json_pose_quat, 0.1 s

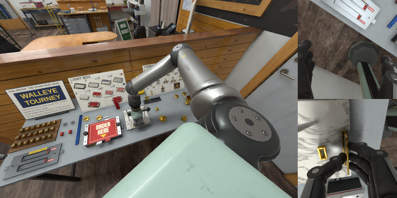R 441 -214 64, -13 7 -99, -93 33 15, 0, tips 0 -9 145, 23 8 146, 0 7 146, -23 6 146. L 543 420 291, 0 0 -100, 11 -99 0, 126, tips 0 76 145, 23 -74 147, 0 -74 147, -23 -74 147. Base. Camera 116 -49 735, 51 -42 -75, -63 -77 0
{"right": {"position": [0.441, -0.214, 0.064], "rotation": [0.035, 0.575, -0.815, -0.066], "gripper": 0.000, "thumb": [0.000, -0.009, 0.145], "index": [0.023, 0.008, 0.146], "middle": [0.000, 0.007, 0.146], "ring": [-0.023, 0.006, 0.146]}, "left": {"position": [0.543, 0.420, 0.291], "rotation": [0.001, 0.998, 0.056, 0.000], "gripper": 0.126, "thumb": [0.000, 0.076, 0.145], "index": [0.023, -0.074, 0.147], "middle": [0.000, -0.074, 0.147], "ring": [-0.023, -0.074, 0.147]}, "base": [0.000, 0.000, 0.000]}

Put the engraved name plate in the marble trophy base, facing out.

{"right": {"position": [0.442, -0.214, 0.060], "thumb": [0.000, 0.001, 0.140], "index": [0.023, 0.004, 0.145], "middle": [0.000, 0.001, 0.143], "ring": [-0.023, 0.000, 0.144]}}
